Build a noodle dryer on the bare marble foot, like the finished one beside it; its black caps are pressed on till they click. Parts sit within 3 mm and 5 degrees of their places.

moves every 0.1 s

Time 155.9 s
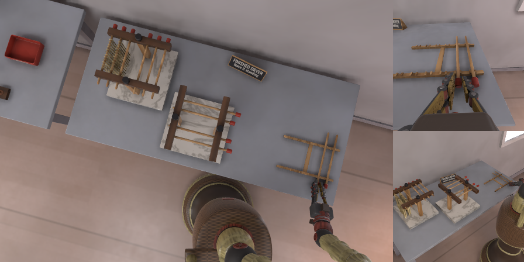C585 R652847207520562576597501474018e619700153

hold
hold
hold
hold
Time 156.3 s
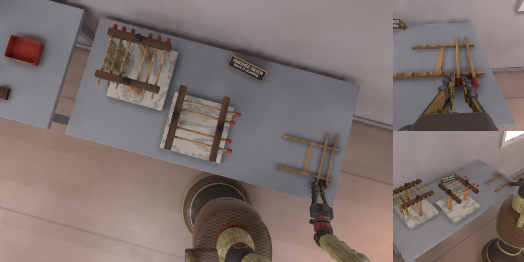C585 R652847207520562576597501474017e619700153

R499486499
R499472499
R498457499
R497449500500498500500e469461497
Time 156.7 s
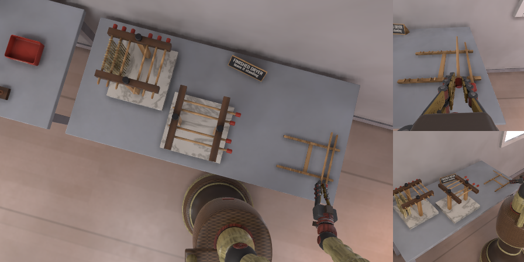C585 R651835207520562576597501474017e614692153

R496445500501496500500
R495445501501492500500
R494448502501487500500
R493452502500483500500
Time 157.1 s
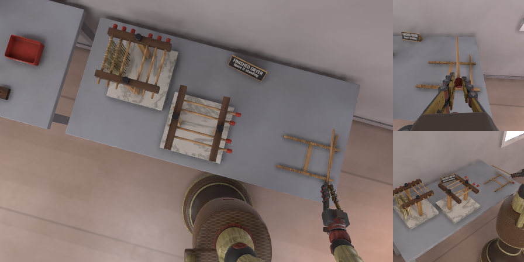C585 R649813208510562578599500487017e600676151

R491455502500481501500
R488456502500480501500
R485457503501479500500
R483458504501479500500
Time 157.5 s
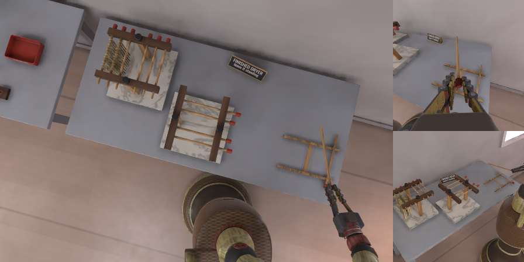C585 R644796209488562577599500515017e593667151

R480459504500479501500
R478461505500478501500
R474464506501478500500
R471467507501479500500
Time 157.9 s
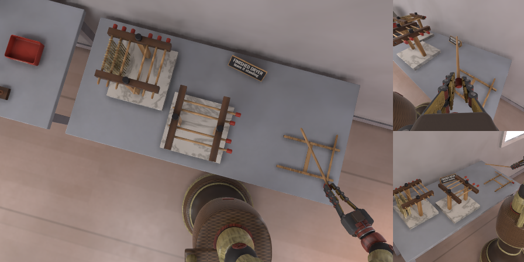C585 R635781212466562571590500543017e587662153

R467470508500479501500
R464475509500479501500
R461482510501479501500
R459489511501479501500
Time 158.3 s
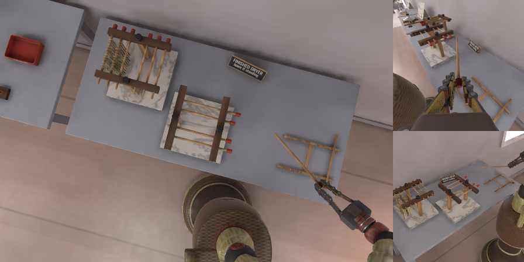C585 R620772216447562558574501567017e581659157

R458496511500479501500
R458503511500479500500
R460511510501479500500
R462516509501480501500
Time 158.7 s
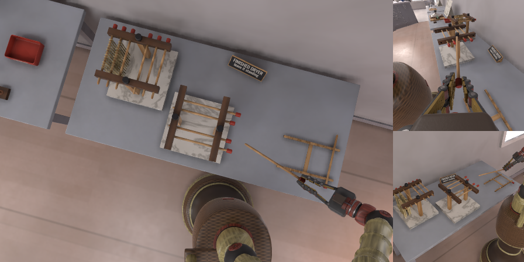C585 R604775221433563540551501586017e579659163

R465522507500481501500
R469526506500482500500
R474529506500485500500
R478528505500489500500
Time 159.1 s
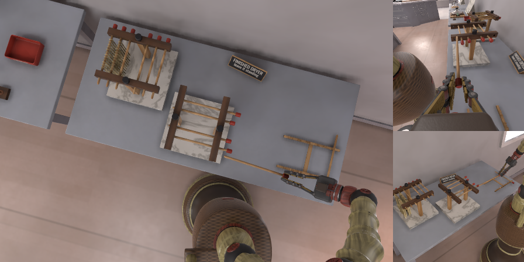C585 R592787224425562522530502596017e584664172

R485522502500493500500
R490513500
R495505499
hold
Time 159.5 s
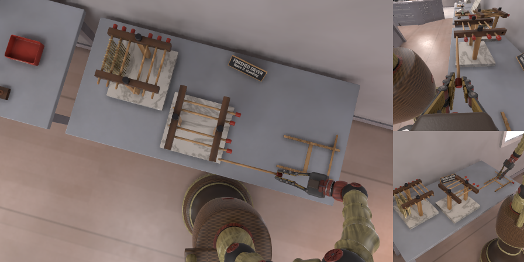C585 R589792224424562519525501597017e586667176

hold
hold
R499499500
R498499500
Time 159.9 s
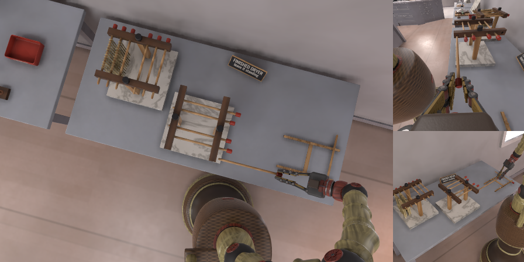C585 R589792225424562519525501597017e586667176

R496498500
R494497500
R491498501
R486499502
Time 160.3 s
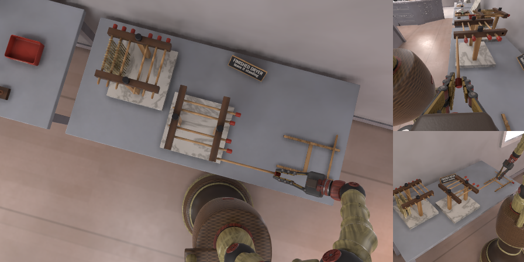C585 R586792225424562519526502597017e585666176

R477499505
R469498507
R462498509
R460499510
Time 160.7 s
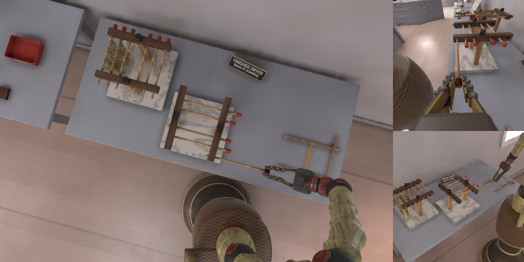C585 R573792229424562519525502597017e578664177

R458499510501501501500
R458499510
R458499510
R458498510
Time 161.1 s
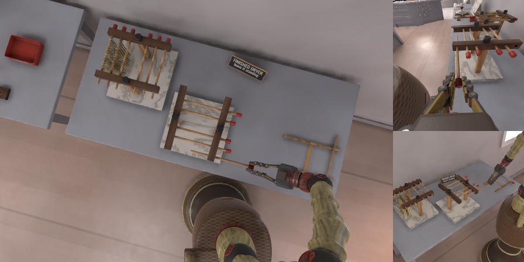C585 R556793233424562520526502597017e570662178

R458498510500500501500
R461499510
R469499508
R479498504
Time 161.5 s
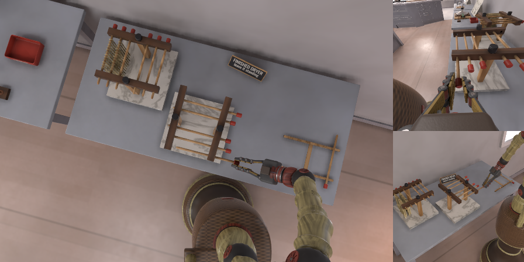C585 R542793237424562519526502597017e563661179

R490498501
hold
hold
hold
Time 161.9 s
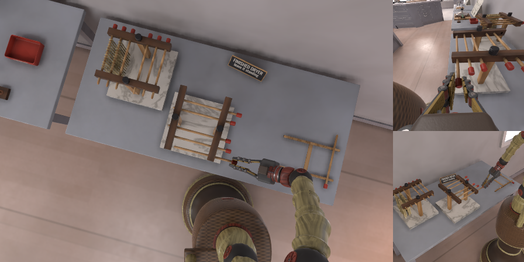C585 R540793238424561520526502597017e562660179

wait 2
R500498499
R500498499500501499500
hold
R498498499
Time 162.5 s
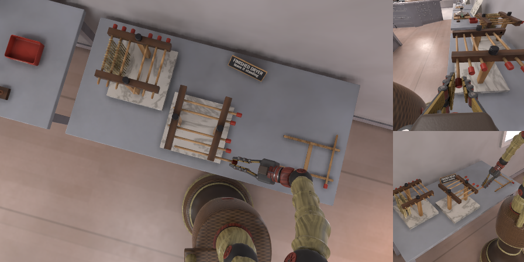C585 R540793238424562520527502596017e561660179

R496499500
R494499501
R491499501
R488498502
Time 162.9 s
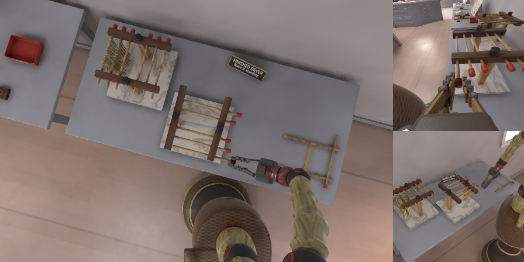C585 R538793238424562520527502596017e560660179

R486498502
R488498502
R492499501
R495499501
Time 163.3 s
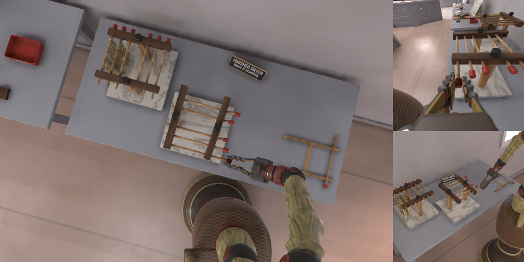C585 R534792239425563520527502596017e558659178

hold
hold
hold
R498500500500500500510
hold
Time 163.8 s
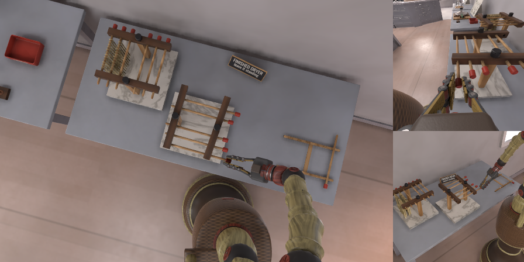C585 R534792239424562520527502596017e558659179

hold
hold
R498499499
hold
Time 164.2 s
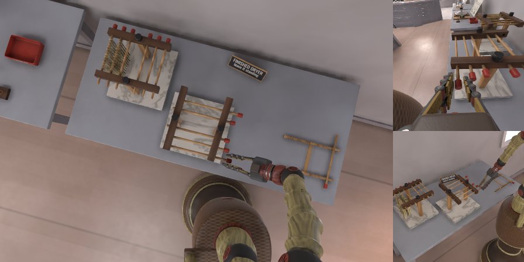C585 R533793240424562520527502596027e558660179

hold
hold
hold
hold
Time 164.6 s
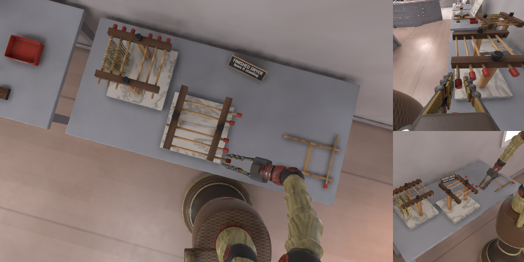C585 R533793239424562520527502596027e558659179

hold
R510496496
R522492493
R534490490500503500500
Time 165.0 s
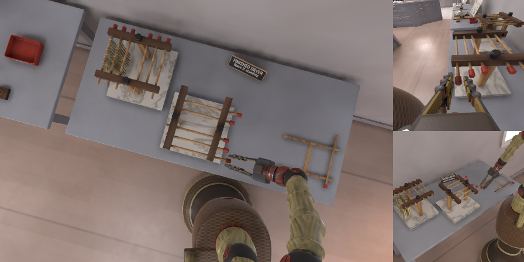C585 R537791238425562520527502596027e559659178

R541491488500507500500
R546494486500512500500
R550498485500515500506
R552503484500517500500
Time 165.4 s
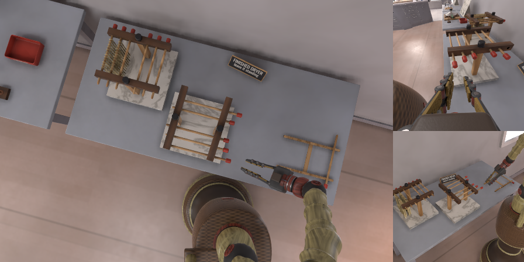C585 R556789233428562532541502591027e564658171

R553506484500518499500
R552509484500519499500
R552511484500519499500
R551512484500519499500
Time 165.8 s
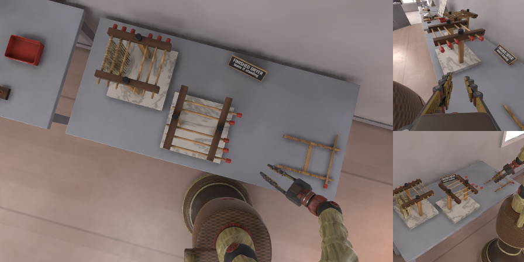C585 R577793227439561550564501577033e573660166

R551513484499519499500
R550515484499519499500
R551515484500519499500
R551516484500519499500
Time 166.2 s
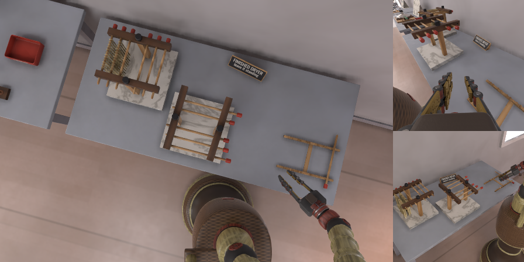C585 R599799221454562564582501558033e583664161

R550516484500519499500
R550517484500519499500
R550518484500519499500
R550519484499519500500
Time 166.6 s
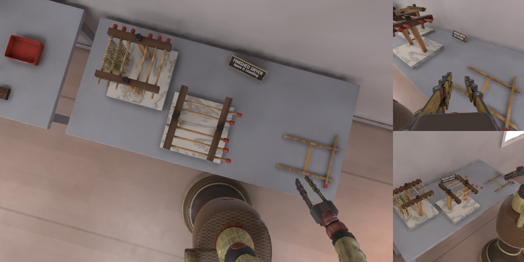C585 R620806215472561574594501534033e594669156

R549519484499520500500
R549520484500520499500
R548521483500520499500
R548523484500520499500
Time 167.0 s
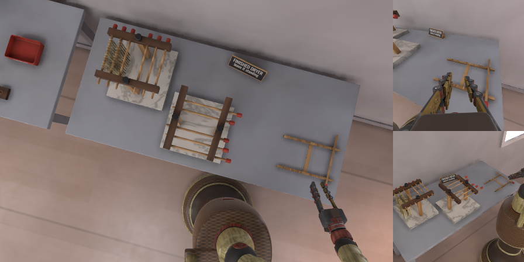C585 R640815209493561579600501508033e603676151

R546526485500519499500
R542528486500519499500
R536529487500518499500
R524524491499514499500
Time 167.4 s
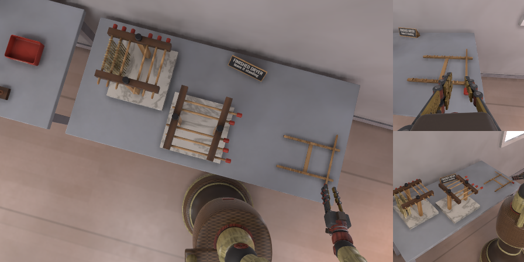C585 R658827203513561578599501483033e612686148

R514517494499509499500
R506507497499505499500
R501502499
R499499500500501500500
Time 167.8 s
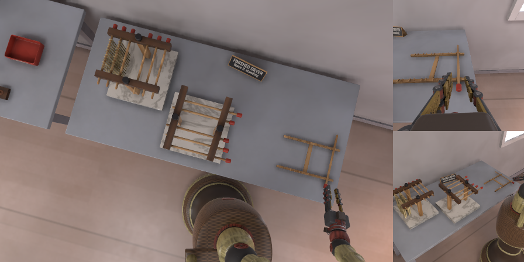C585 R662832202520562576597500475033e614689148

hold
hold
R500505502
R501511504
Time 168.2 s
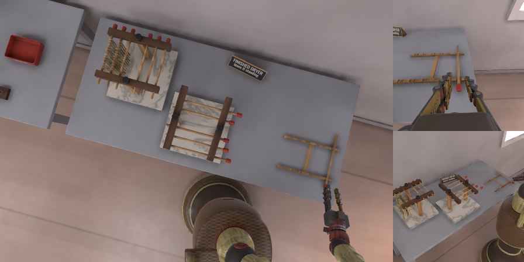C585 R662833202520562576597501474033e615690149

R501517505
R502517504500501500500
R500517502
R500514501
